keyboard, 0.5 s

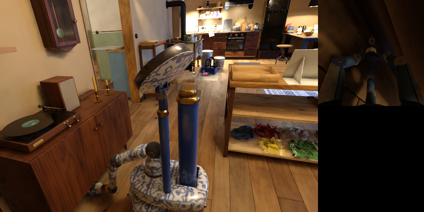R -691 1278 1159, -94 20 27, 15 -48 87, 33, tips 0 -24 146, 20 12 145, -23 12 147. Base. Camera 1332, -2 42 91, 100 6 0

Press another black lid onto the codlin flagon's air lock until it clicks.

> x15 B 12 0 0.0
